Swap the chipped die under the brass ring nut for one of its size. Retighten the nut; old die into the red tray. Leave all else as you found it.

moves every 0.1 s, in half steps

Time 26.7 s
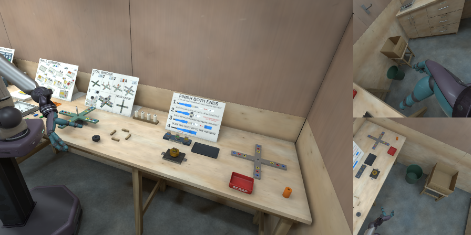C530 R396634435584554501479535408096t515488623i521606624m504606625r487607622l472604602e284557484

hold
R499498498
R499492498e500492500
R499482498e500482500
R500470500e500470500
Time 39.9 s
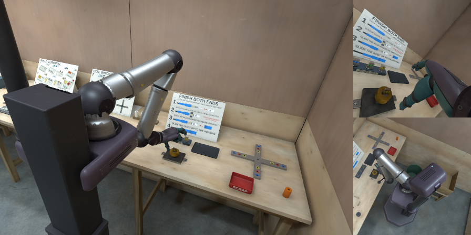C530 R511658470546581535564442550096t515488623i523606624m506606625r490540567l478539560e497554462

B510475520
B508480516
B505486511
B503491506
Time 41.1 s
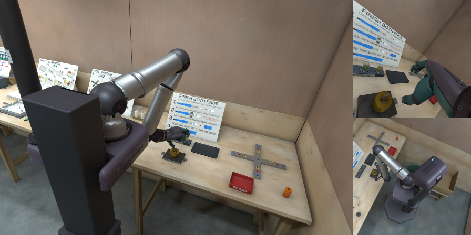C530 R515659474544584530574447540076t515501624i524591625m506591625r490540567l478539560e505552463

R490522516504564527500t500504500i500497500m500499500
R490524516503568530500t500512500i499493500m500497499r500500498l501500498
R490524516503570531500t500505500i500498500m500497500r500500499l501500500e533502472
R490524516503570531500t500499500i500502500m500499500
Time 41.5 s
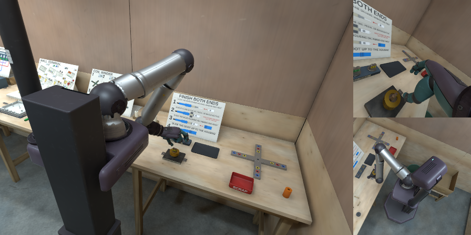C530 R513664477539591516592460506063t515509624i523586625m506588625r490540565l479539559e509552460

R490524516503572531500t500495500r500500501l500500501
R492524517503572531500
R492524517503570531500
R493526514505570531500e535532471
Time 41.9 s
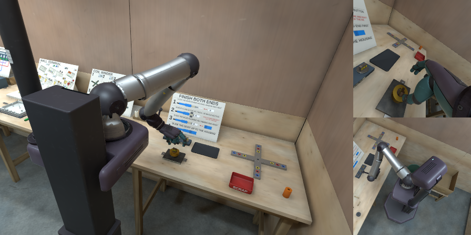C530 R511669479526597504591477466070t515505624i524589625m506589625r490540566l479539560e514554455

R494528511503570531500
R497532508503570531500
R499538507505568531500t500504500i500496500m500496500
R502544504505558526500t500509500r500500499l500500499
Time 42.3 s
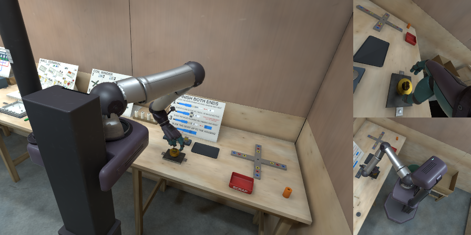C530 R510675481509600500572494431066t515506624i524587625m506587625r490540566l479539560e520561450

R503546501503548521500t500503500r499500500l501500500
R501542497502532514500t500511499i500494500m500494499r500500499l500500499
R501536497502518508500t500499500i500499500m501500500r500500501l500500501
R499526498t500505500i500497500m500498500r500500499l500500499
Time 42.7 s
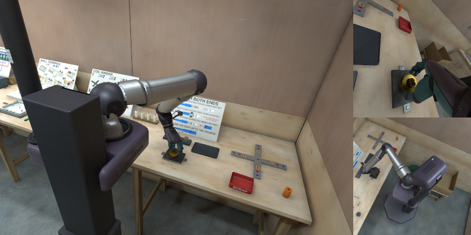C530 R510682481500600500558500419055t515513624i524583625m506584625r490540566l479539559e523568447

R499518498t500504500i500494500m500495501r500500501l500500501
R499508498500500500500t500511500i500488500m500488500
R499504498t500498500i500488500m500488500
Rt500504500i500498500m500498500
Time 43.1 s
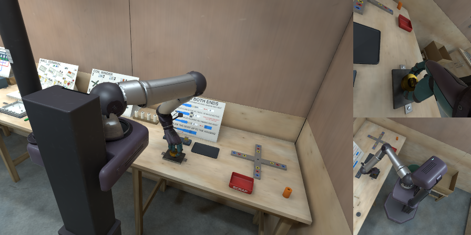C530 R510683480500600500558500419048t515513625i524575626m506577626r490540567l478539560e522570448

Rt501519497i499494499m500495498r500500497l501500498
Rt502533492i498490497m500490496
Rt503535490i498486496m500486495r500500497l501500497
Rt503534490i498482496m500483495r500500497l501500497
